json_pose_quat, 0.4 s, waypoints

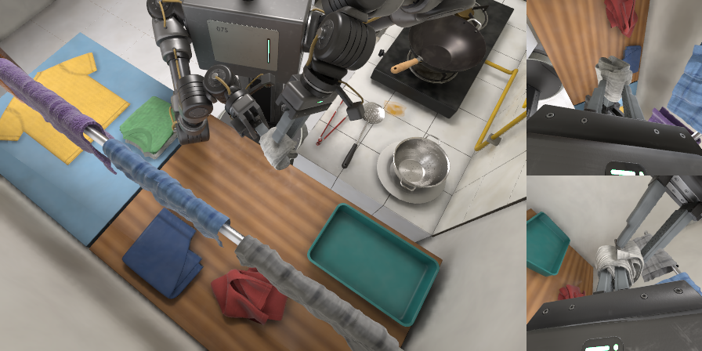R 533 181 1146, 66 75 0, 17 -15 97, 4. L 519 193 1189, 38 -33 -86, 65 -57 50, 30. Base. Camera 841 224 1751, -37 -9 -93, -22 98 -1
{"right": {"position": [0.533, 0.181, 1.146], "rotation": [0.171, 0.322, 0.630, 0.686], "gripper": 0.004}, "left": {"position": [0.519, 0.193, 1.189], "rotation": [0.239, 0.878, 0.401, 0.106], "gripper": 0.030}, "base": [0.000, 0.000, 0.000]}

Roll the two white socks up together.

{"right": {"rotation": [0.171, 0.322, 0.629, 0.686], "gripper": 0.000}, "left": {"position": [0.513, 0.200, 1.192], "rotation": [0.238, 0.879, 0.400, 0.105]}}
